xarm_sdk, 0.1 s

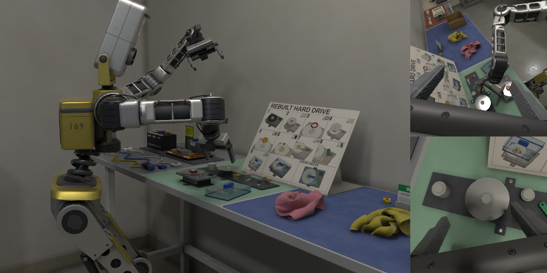R 476 76 877, 37 39 -84, 73 -68 0, 102. L 450 171 1259, 9 -84 -53, -91 15 -39, 110. Base. Camera -43 -1687 1259, 25 96 -16, 97 -25 0
right.set_servo_cartesian([476.2, 76.5, 876.8, 179.8, -32.9, 47.0])
right.set_gripper_position(789)
left.set_servo_cartesian([450.1, 170.7, 1258.5, -143.4, -48.8, -128.6])
left.set_gripper_position(850)
base.move(0.0, 0.0, 0.0)

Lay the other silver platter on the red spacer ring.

right.set_servo_cartesian([508.8, 89.5, 872.5, 179.8, -35.8, 43.0])
base.move(-0.1, 0.0, 0.0)
